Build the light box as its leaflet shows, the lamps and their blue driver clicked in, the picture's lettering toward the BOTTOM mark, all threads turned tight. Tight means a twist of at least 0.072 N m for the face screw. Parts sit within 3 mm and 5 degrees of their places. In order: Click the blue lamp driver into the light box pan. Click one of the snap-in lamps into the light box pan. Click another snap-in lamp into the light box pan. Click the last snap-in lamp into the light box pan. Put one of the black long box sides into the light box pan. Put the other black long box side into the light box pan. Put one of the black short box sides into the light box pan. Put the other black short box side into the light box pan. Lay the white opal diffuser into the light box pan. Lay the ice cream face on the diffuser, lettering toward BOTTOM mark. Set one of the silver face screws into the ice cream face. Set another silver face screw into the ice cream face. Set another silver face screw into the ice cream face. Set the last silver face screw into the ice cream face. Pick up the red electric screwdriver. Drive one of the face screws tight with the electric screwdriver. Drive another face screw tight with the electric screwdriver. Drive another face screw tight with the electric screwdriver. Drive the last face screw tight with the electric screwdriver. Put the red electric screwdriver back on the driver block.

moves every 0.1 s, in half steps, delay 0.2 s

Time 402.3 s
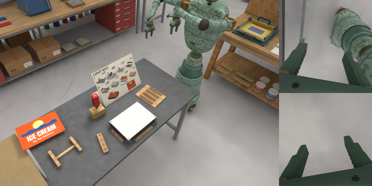C547 R542803748501600501427501432066e570716806 L596750689501600501572499569066e644699634

B500493505
B500496503
B500498502
hold
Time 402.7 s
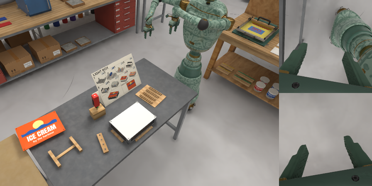C547 R539803748501600501428501431066e566716806 L594750690501600501571499570066e643699636

hold
hold
hold
B500498501
B500496503
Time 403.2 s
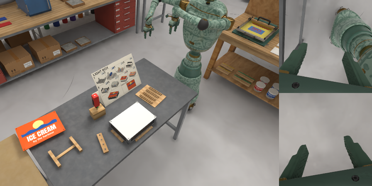C547 R539803748501600501428501431066e565716806 L594750690501600501571499570066e642699636

B500494505
B501492506
B501490508
B501488509
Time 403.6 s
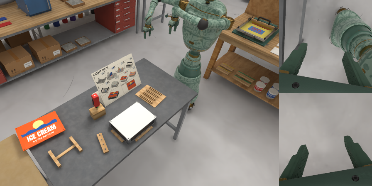C547 R537803748501600501429501430066e563716807 L593750690501600501570499571066e642699637

B501485511
B501483513
B501481514
B501479515
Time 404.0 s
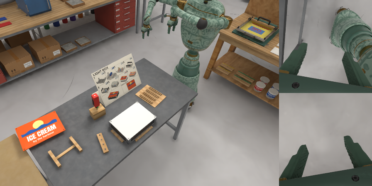C547 R532803747501600501431501428066e557716807 L590750691501600501568499573066e640699639

B501477517
B502476519
B502474520
B502472521
